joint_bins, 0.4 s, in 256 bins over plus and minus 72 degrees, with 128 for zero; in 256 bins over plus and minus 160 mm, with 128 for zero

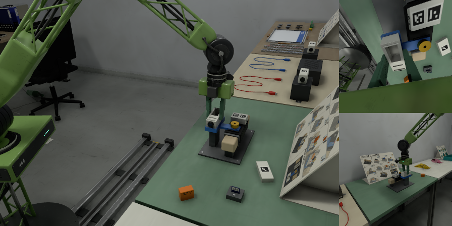R joints -3 40 93 -6 49 -61, 898 28 118, -3 -8 -100, 93 -38 0, 35. Torso joints 556. Base. Camera 843 -870 648, -10 87 -49, 99 8 -6

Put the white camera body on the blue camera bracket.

128 128 128 128 128 128 115 128 128 128 128
